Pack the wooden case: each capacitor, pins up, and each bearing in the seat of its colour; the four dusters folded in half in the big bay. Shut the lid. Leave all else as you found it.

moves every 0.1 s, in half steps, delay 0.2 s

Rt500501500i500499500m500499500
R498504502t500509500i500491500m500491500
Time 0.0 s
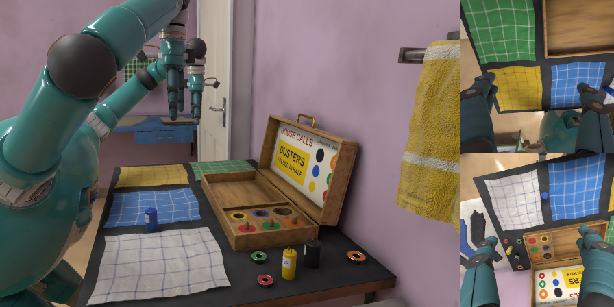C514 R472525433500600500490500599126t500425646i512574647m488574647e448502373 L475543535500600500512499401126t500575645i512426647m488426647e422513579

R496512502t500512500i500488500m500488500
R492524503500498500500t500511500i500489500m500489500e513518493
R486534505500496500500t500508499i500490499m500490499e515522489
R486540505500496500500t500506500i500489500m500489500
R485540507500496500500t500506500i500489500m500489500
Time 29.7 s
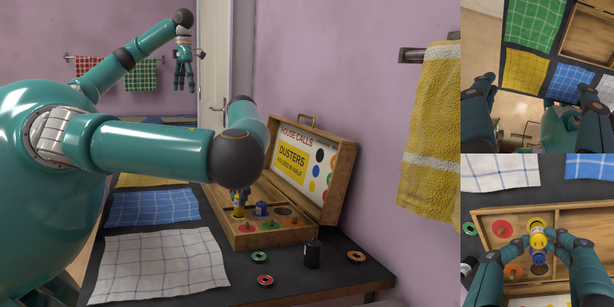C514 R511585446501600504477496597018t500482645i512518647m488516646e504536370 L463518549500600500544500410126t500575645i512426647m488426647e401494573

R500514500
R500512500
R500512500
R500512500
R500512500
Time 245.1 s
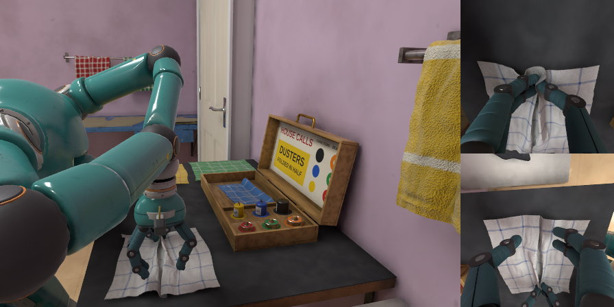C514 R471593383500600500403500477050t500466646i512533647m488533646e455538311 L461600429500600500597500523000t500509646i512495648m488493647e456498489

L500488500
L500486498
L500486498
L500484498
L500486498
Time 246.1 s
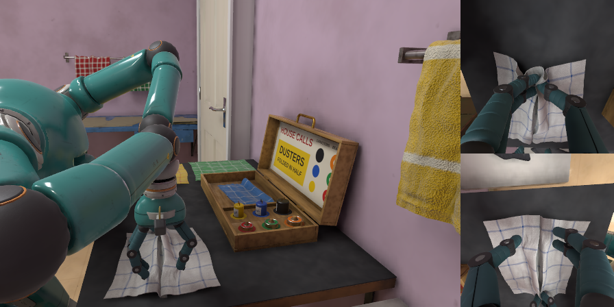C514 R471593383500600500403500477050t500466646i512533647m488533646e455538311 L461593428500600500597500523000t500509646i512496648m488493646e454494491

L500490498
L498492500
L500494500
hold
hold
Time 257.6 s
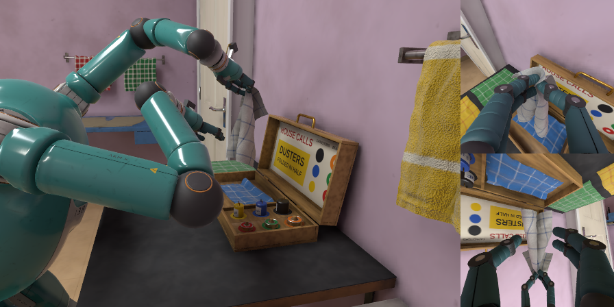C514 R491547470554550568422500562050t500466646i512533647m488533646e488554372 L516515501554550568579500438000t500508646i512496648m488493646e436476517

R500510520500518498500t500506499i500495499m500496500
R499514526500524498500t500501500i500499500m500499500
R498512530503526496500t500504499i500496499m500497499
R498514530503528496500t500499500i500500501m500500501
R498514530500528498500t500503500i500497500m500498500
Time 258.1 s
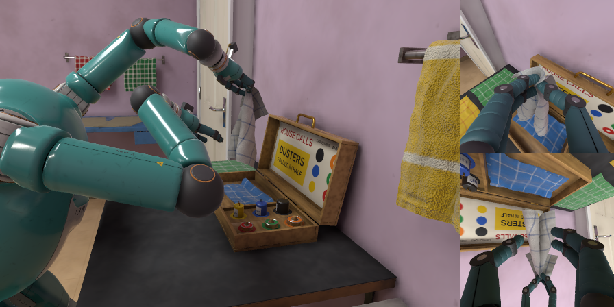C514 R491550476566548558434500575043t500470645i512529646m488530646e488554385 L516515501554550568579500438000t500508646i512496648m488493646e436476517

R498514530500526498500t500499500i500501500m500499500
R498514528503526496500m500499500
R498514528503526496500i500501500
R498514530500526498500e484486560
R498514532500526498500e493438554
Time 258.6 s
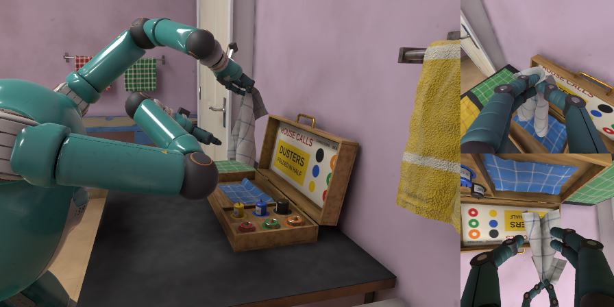C514 R491554483580545540455500589042t500470645i512529647m488529647e485553403 L516515501554550568579500438000t500508646i512496648m488493646e436476517

R498514530503526496500e496402550
R502512529503526496500e488402551
R504514529500526498500e476422556
R506512532500526498500e468444559
R505512534500526498500e461464561
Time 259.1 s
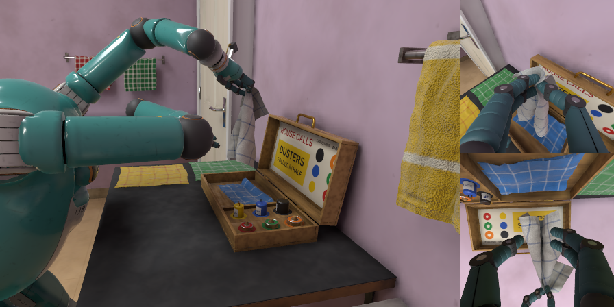C514 R491557491589542519478501598042t500469645i512529647m488529647e481533418 L516515501554550568579500438000t500508646i512496648m488493646e436476517

R507510536500526498500e457480561
R509510537500526498500e456490556
R510510539500526498500e450492557
R510510539500526498500e441488561
R511508537501526496500e435492560
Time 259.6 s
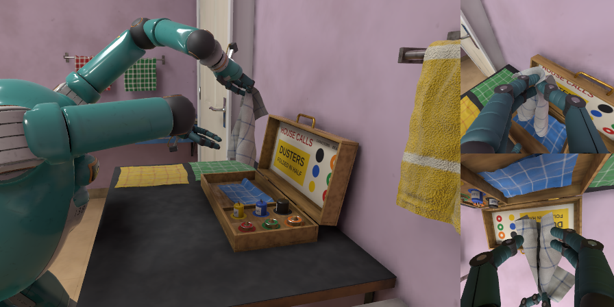C514 R494560500592540496504501600042t500469645i512529647m488529647e469527435 L516515501553550568579500438000t500508646i512496648m488493646e436476517

R510506533501522496500e436498554
R509506528500518498500
R508504522502512500500
R505504513500508500500
R503502505500504498500
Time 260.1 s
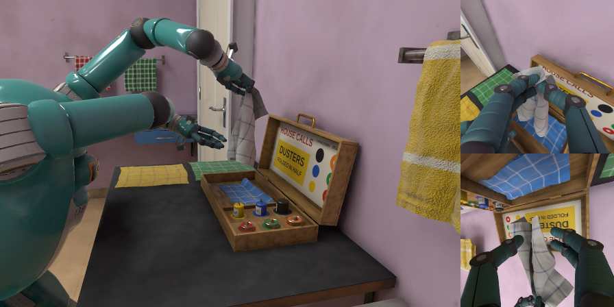C514 R496562508590538478523500597042t500469645i512529647m488529647e453528448 L516515501554550568579500438000t500508646i512496648m488493646e436476517

hold
hold
hold
R504500499
R509502498
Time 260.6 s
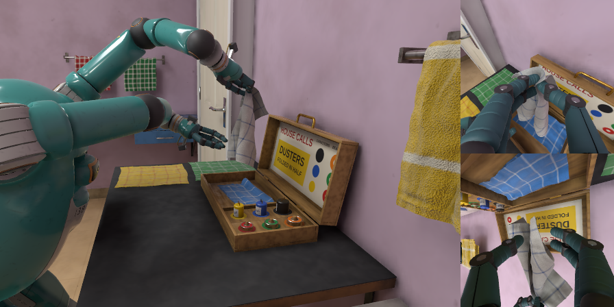C514 R496562509590537477525500597042t500469645i512529647m488529647e451529449 L516515501554550568579500438000t500508646i512496648m488493646e436476517

R514506493
R518508491
R520508492
R518508491
R518508491
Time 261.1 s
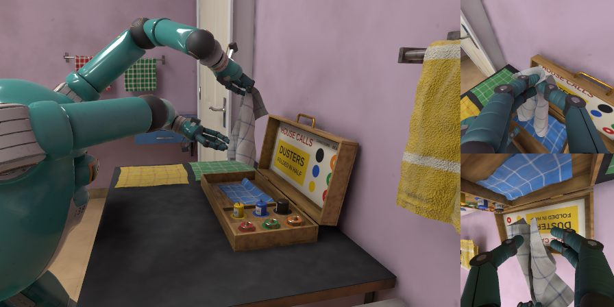C514 R500564507590537477525500597042t500469645i512529647m488529647e453529448 L516515501554550568579500438000t500508646i512496648m488493646e436476517

R520508492
R518508493
R514506493
R509504494
R507502497
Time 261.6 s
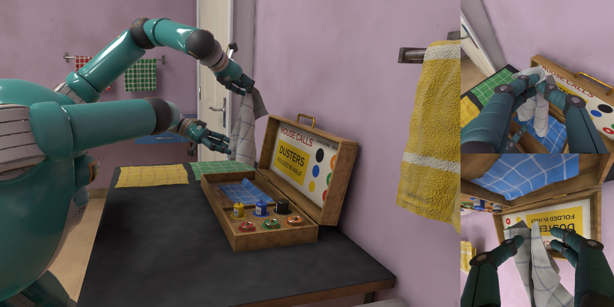C514 R505566505590537477525500597042t500469645i512529647m488529647e457530445 L516515501554550568579500438000t500508646i512496648m488493646e436476517

hold
R500500500
R500500500
hold
Rt500503501i500496500m500496500
Rt500504501i500495500m500495500
Rt500504500i500495500m500495500
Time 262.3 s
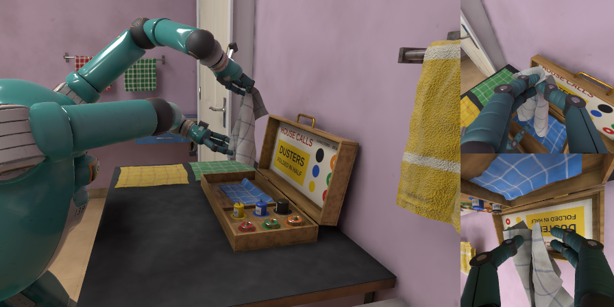C514 R506566505590537477525500597041t500470645i512528647m488528647e457530445 L516515501554550568579500438000t500508646i512496648m488493646e436476517

Rt500505500i500495500m500495500
Rt500506500i500495500m500495500
Ri500495500m500495500
Rt500505500i500495500m500495500
Rt500506500i500495500m500495500
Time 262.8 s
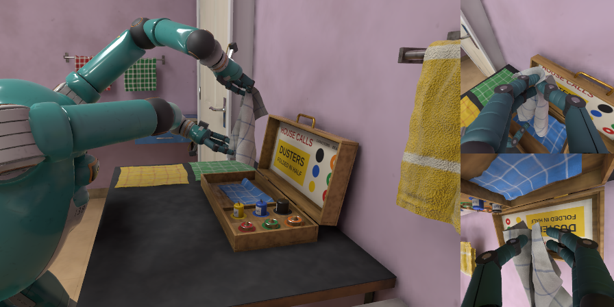C514 R506566505590537477525500597026t500478646i512521647m488521647e457530445 L516515501554550568579500438000t500508646i512496648m488493646e436476517

Ri500495500m500495500
Rt500505500i500495500m500495500
Rt500505500i500495500m500495500
Rt500505500i500495500m500495500
Rt500505500i500495500m500495500
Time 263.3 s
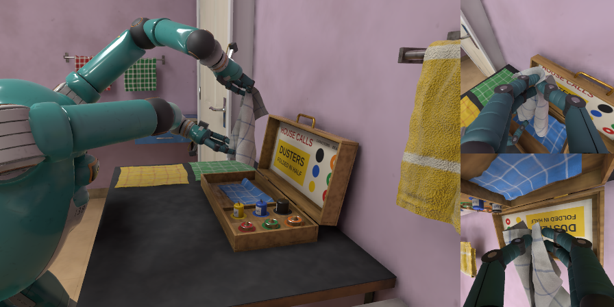C514 R506566505590537477525500597011t500485646i512514647m488514647e457530445 L516515501554550568579500438000t500508646i512496648m488493646e436476517

Rt500505500i500495500m500495500
Rt500505500i500495500m500495500
Rt500505500i500495500m500494500
Rt500505500i500495500m500494500
Rt500506500i500494500m500494500
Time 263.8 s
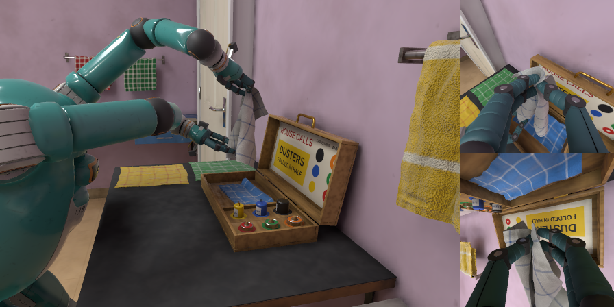C514 R506566505590537477525500597000t500492646i512507647m488507647e457530445 L516515501554550568579500438000t500508646i512496648m488493646e436476517

Rt500503499i500498499m500497499
Rt500507497i500494498m500493497
Rt500510495i500492496m500491496
Rt500510496i500492497
hold
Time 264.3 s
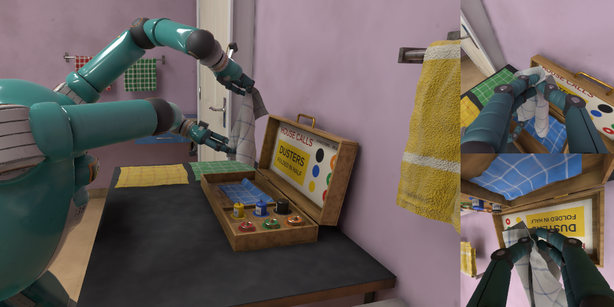C514 R506566505590537477525500597000t500493647i512505648m488506648e457530445 L516515501554550568579500438000t500508646i512496648m488493646e436476517

hold
hold
hold
hold
R499498494500494502500 L496500501498498502500
R497496487499488506500 L491502502493494503500
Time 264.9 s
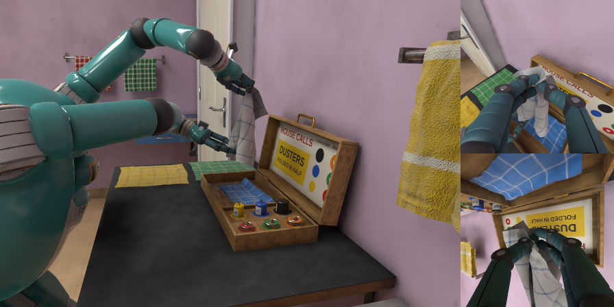C514 R506566505590537477525500597000t500493647i512505648m488506648e457530445 L516515501554550568579500438000t500508646i512496648m488493646e436476517

R496494479498482508500 L485504505487490505500
R493492474498476510500e556468446 L480506506484486507500
R492490470498474510500 L478506506482484507500
R492490470496472509500 L478506506482484507500
R492492470496472511500 L478506508482484509500
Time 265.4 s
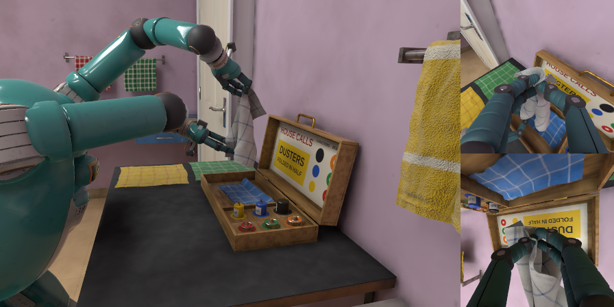C514 R504565500590542491509502600000t500493647i512505648m488506648e470524433 L512516502546559567583497445000t500508646i512496648m488493646e436476519

R491492472498474512500 L478506508482484509500
R491492472498472512500 L478504508482484509500
R491492472498472510500 L478504506482484507500
R492490470498474510500 L478506506482484507500
R494490470496474511500 L478506508482484509500
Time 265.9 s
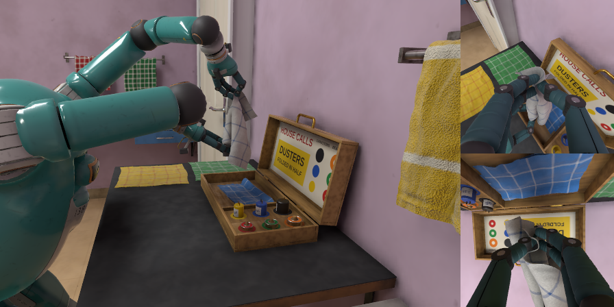C514 R502562493585551514482504598000t500493647i512505648m488506648e481519415 L506518504531573561591495459000t500508646i512496648m488493646e435477522

R493492472496472511500 L480506508482484509500
R493492472498472510500e521484429 L480506508482484507500
R494490470498472510500 L478506508484484507500
R494490470498472510500 L476506507484484509500
R493490472498472512500 L478508508482484509500e491500514
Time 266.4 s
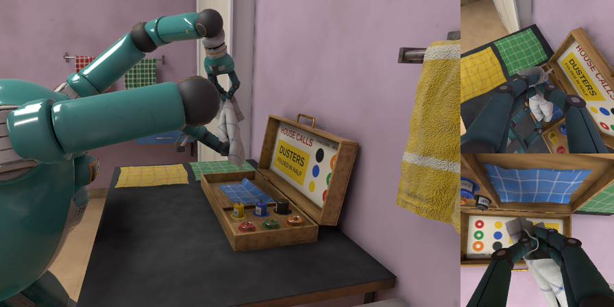C514 R499560485574559533457503590000t500493647i512505648m488506648e487515397 L500520506518584551596496473000t500508646i512496648m488493646e434478526

R493490474496472511500 L480508508482484507500
R491488476494474509500 L478508506482486507500
R490484478491476504500 L478512506480486506500
R490480480485478501500 L481514504479488502500
R489476482480482498500 L481518504478488500500
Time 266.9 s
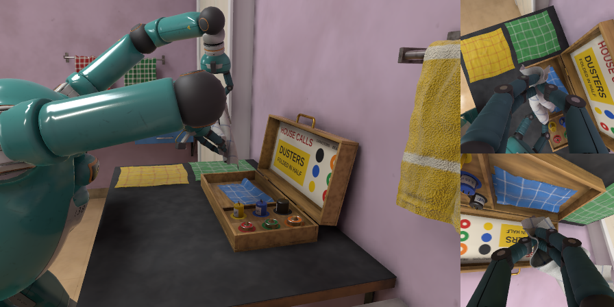C514 R497557478557567547435502576000t500493647i512505648m488506648e489513380 L493523507505592538599499488000t500508646i512496648m488493646e432479531

R489474483476482495500 L481520504478490500500
R489474485475482493500 L481520504478490500500
R489474485475484495500 L481518502478490498500
R489474485476484495500 L481520502478490500500
R489474483476482495500 L481520502478490500500
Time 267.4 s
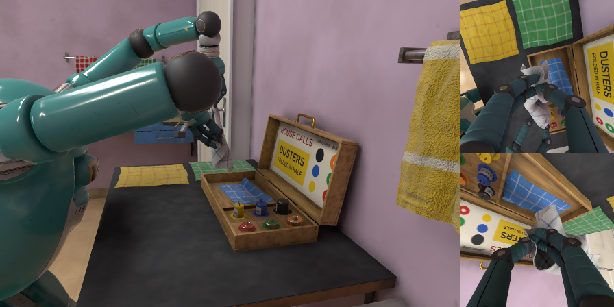C514 R494551473552574543423518561000t500493647i512505648m488506648e486504378 L488528508503598519600498498000t500508646i512496648m488493646e426483541

R489474483476482495500 L481520502478490500500
R489472485476482495500 L481520504478490500500
R488472487477482493500 L481520504478490500500
R489474485477484493500 L481520502478490498500
R487474485476484495500e485468505 L481522502478490498500
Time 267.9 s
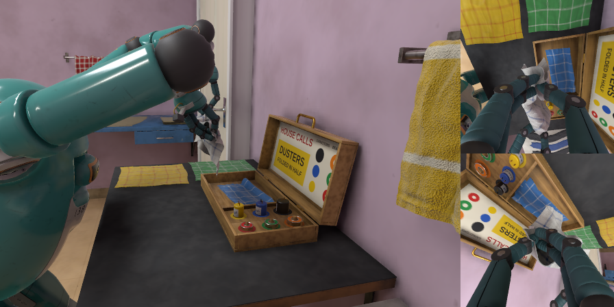C514 R491544469549580534415534541000t500493647i512505647m488506648e483497378 L483533508503600498600497508000t500508646i512496648m488493646e419489551

R487474485476482495500 L481520502478490500500
R489474485477482493500 L481520504478490500500
R488474487477482493500 L481520502478490500500
R488474487476484495500 L482522500478490498500
R487474491478486496500 L482522496476492497500
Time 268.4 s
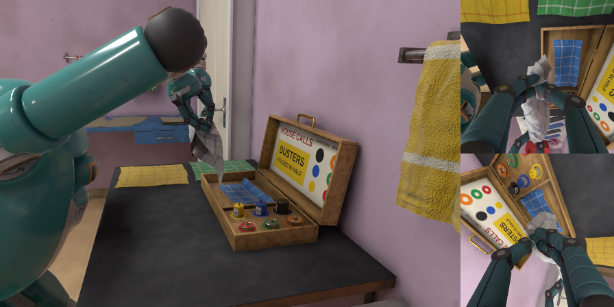C514 R487537465549584524413545518000t500493647i512504647m488506648e480490379 L478539508506597478598498518000t500508646i512496648m488493646e410495559

R487474495483486494500 L485520493474494497500
R488472500489490496500 L490520488473498494500
R487472503493492494500 L491522484473500494500
R489472506493494494500 L492524480471500494500
R488472508493494494500 L494524480471500494500
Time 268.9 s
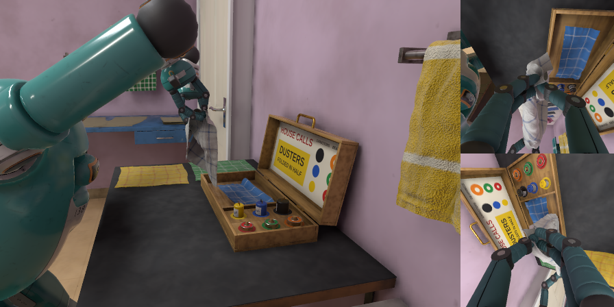C514 R484529463550585517414551500000t500493647i512504647m488506648e477485383 L474545506511589456597500523000t500508646i512496648m488493646e401502565

R486472509493494496500 L494524480471500494500
R486472507495494497500 L494522478471500494500
R486472507495492495500 L494522478471500492500
R488472508493492494500 L492524480471500492500
R486472509493494494500e481478513 L492524480471500494500
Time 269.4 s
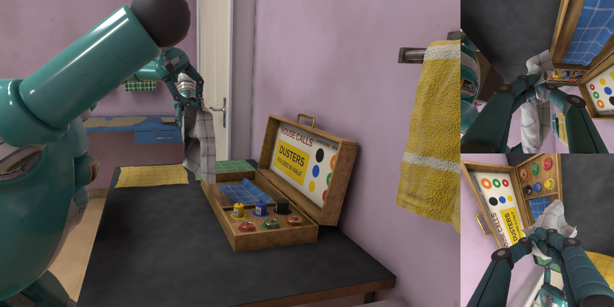C514 R480522465552584515416554492000t500493647i512504647m488506648e473481387 L473551500515573434597500523000t500508646i512496648m488493646e395507569

R486474507495494495500 L494522480471498494500
R489476506495494497500 L495520483475498493500
R491480504495494497500 L497518485479500494500
R493484505 L498512489484500497500
R497490504498498498500 L498508491490500498500
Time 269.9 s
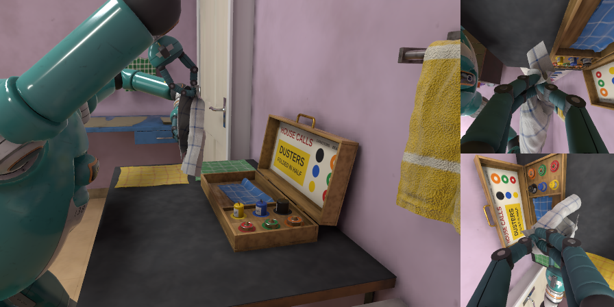C514 R477514467555582514419557483000t500493647i512504647m488506648e469477390 L471556494520553418597500524000t500508646i512496648m488493646e392512570

R498494502 L499504496494500499500
hold
R500500500 L500500500
hold
hold
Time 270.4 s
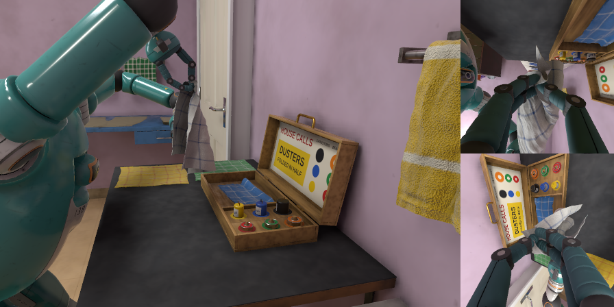C514 R476512468556582513421558481000t500493647i512504647m488506648e469476391 L471558493521547414597500523000t500508646i512496648m488493646e392513571

hold
Lt500494498i500507497m500502499
Lt500503499i500496499m500494500
Lt500516500i500482499m500483500
Lt500522499i500482498m500479500
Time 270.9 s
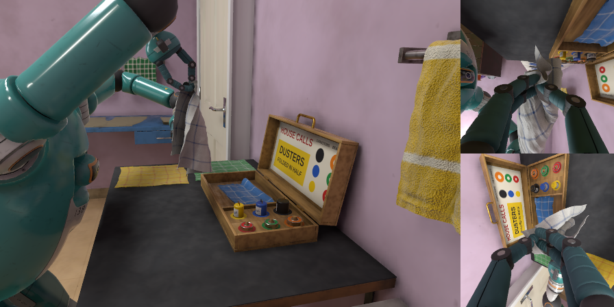C514 R476513468556582513421558481000t500493647i512504647m488506648e469476391 L471558493521547414597500523000t500508646i512496648m488493646e392513571

Lt500518500i500479499m500483500
Li500487500
hold
hold
hold
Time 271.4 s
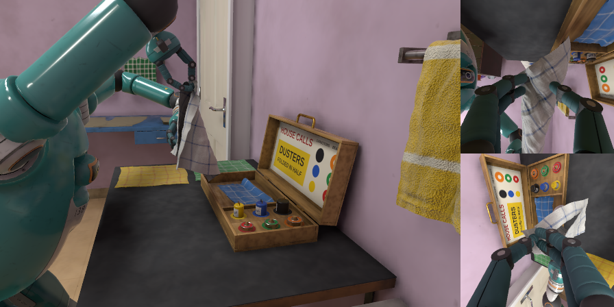C514 R476513468556582514420558481000t500493647i512504647m488506648e469476391 L471558493521547414597500523040t500529645i512473647m488472646e392513571

hold
hold
hold
hold
hold
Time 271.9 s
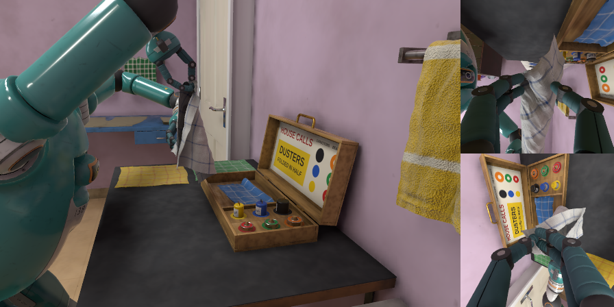C514 R476513468556582514420558481000t500493647i512504647m488506648e469476391 L471558493521547414597500523042t500530645i512471647m488471646e392513571

L497502505
L495504513498500500500
L492506521496500499500
L491506527496500499500
L490506529494500499500
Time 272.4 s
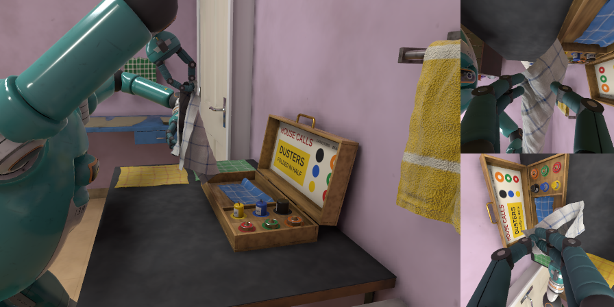C514 R476513468556582514420558481000t500493647i512504647m488506648e469476391 L470558495521546414597500523042t500530645i512471647m488471646e390513571

L490508531494500499500
L490508531494500499500
L488508530494500499500
L490508531495500497500
L490508531494500499500
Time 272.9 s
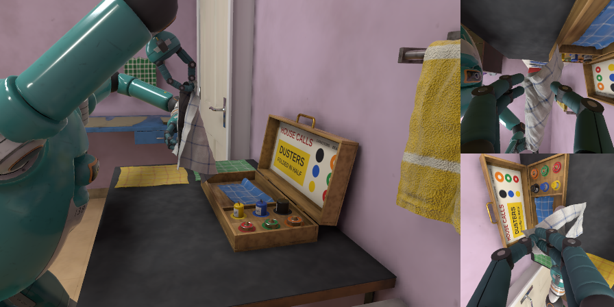C514 R476513468556582514420558481000t500493647i512504647m488506648e469476391 L467560502521541411597500523042t500530645i512471647m488471646e385514572

L490508531494500499500
L490508529496500499500
L491506527496500499500
L491506523496500499500
L495504515
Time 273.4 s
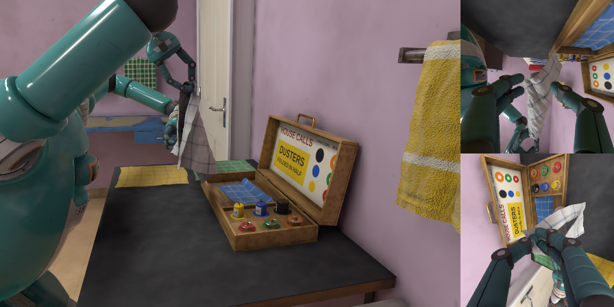C514 R476513468556582514420558481000t500493647i512504647m488506648e469476391 L464562511522536409597500524042t500530645i512471647m488471646e382514572

L496502509498500500500
L499502506
L500502502
hold
hold
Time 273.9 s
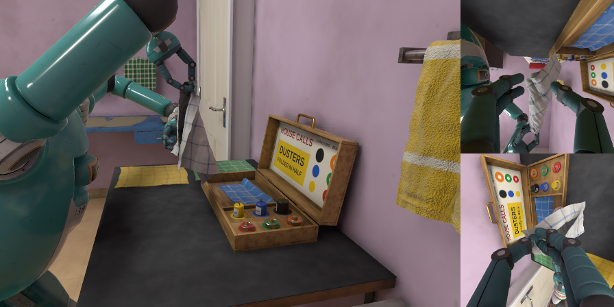C514 R476513468556582514420558481000t500493647i512504647m488506648e469476391 L463563514522534409597500524042t500530645i512471647m488471646e381515572

hold
hold
hold
hold
hold
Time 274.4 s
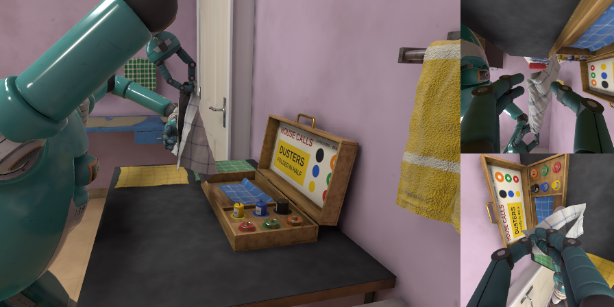C514 R476513468556582514421558481000t500493647i512504647m488506648e469476391 L463563514522534409597500524042t500530645i512471647m488471646e381515572

hold
hold
hold
hold
R500500500504504503500
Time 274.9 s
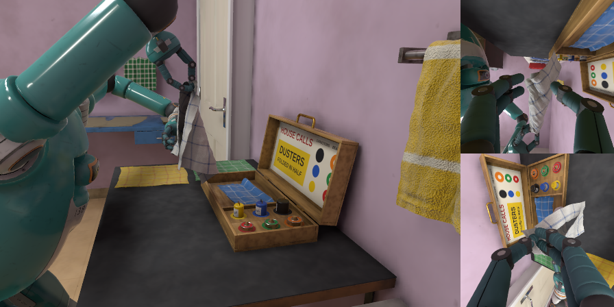C514 R476513468556582514421558481000t500493647i512504647m488506648e469476391 L463563514522534409597500524042t500530645i512471647m488471646e381515572

R500500500507510506500
R502500498512516511500
R502500498516522513500
R500500498518524514500
R500500498518524514500
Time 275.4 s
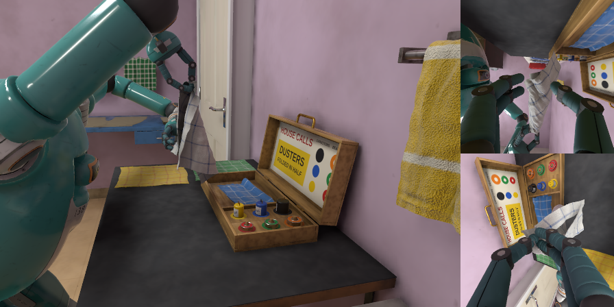C514 R476513467553584514416554492000t500493647i512504647m488506648e470477390 L463563514522534409597500524042t500530645i512471647m488471646e381515572

R502500498518524514500
R500502498518524514500
R500500498520524514500
R503500496520524512500e502500482
R503500496518522514500
